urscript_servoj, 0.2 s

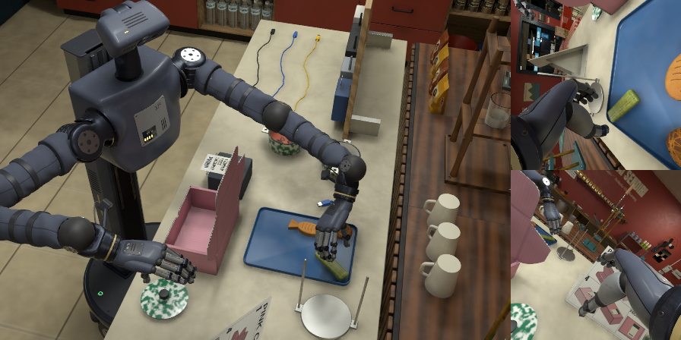R joints 30 94 -17 108 115 -41 -19, 519 -380 239, 37 21 -90, 78 46 43, 96, tips 15 -12 123, 21 106 124, 4 106 125, -13 107 122, -28 104 102. L joints 79 6 -56 32 95 -71 -102, 738 25 83, 47 -16 -87, 32 95 -1, 62, tips 15 -8 125, 21 -85 126, 4 -85 125, -12 -86 122, -27 -88 109. Torso joints 633. Base. Camera 1086 -893 1280, -40 60 -69, 81 58 3
servoj([0.5299, 1.6383, -0.2991, 1.8923, 1.9992, -0.7176, -0.3313]) # right
rq_move(0) # right
set_thumb([0.015, -0.012, 0.123]) # right
set_index([0.021, 0.106, 0.124]) # right
set_middle([0.004, 0.106, 0.125]) # right
set_ring([-0.013, 0.107, 0.122]) # right
set_little([-0.028, 0.104, 0.102]) # right
servoj([1.3787, 0.1090, -0.9737, 0.5639, 1.6569, -1.2333, -1.7877]) # left
rq_move(92) # left
set_thumb([0.015, -0.008, 0.125]) # left
set_index([0.021, -0.085, 0.126]) # left
set_middle([0.004, -0.085, 0.125]) # left
set_ring([-0.012, -0.086, 0.122]) # left
set_little([-0.027, -0.088, 0.109]) # left
set_torso([0.633])
set_base([0.000, 0.000, 0.0000])

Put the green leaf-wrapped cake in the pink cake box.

servoj([0.5300, 1.6368, -0.2984, 1.8917, 1.9985, -0.7186, -0.3310]) # right
servoj([1.3787, 0.1108, -0.9757, 0.5676, 1.6539, -1.2315, -1.7824]) # left
rq_move(91) # left
set_ring([-0.012, -0.085, 0.122]) # left
set_little([-0.027, -0.088, 0.110]) # left
set_base([0.000, 0.000, -0.0001])
